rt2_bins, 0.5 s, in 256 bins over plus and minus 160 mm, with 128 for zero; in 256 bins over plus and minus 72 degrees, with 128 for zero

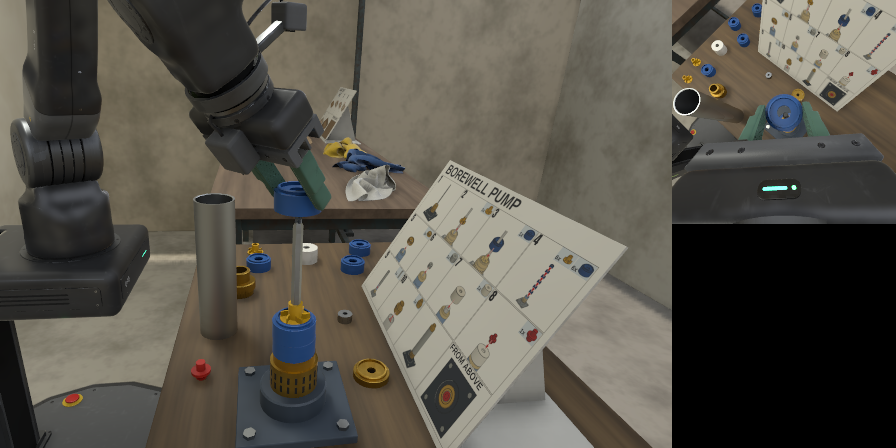R 449 -394 1008, 46 44 -77, 69 -72 0, 51. Base. Camera 406 -839 1129, 18 92 -33, 98 -17 6

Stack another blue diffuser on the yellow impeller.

0 128 128 60 128 128 128 160 128 128 128
